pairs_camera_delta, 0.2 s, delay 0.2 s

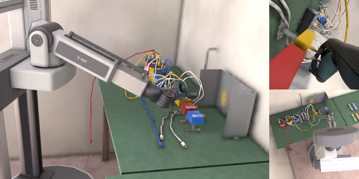R 279 15 1557, 92 0 40, -37 -37 85, 0, tips 18 41 103, 19 58 103, 6 33 78, -8 29 70, -17 31 62. Base. Camera 1518, 5 -92 -38

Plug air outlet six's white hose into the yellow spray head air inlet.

position x=+0 y=+0 z=+0 thumb thumb_x=+3 thumb_y=+20 thumb_z=-15 index index_x=+5 index_y=-19 index_z=-15 middle middle_x=+0 middle_y=-1 middle_z=-5 ring ring_x=+0 ring_y=-1 ring_z=-5 little little_x=+1 little_y=+0 little_z=-4
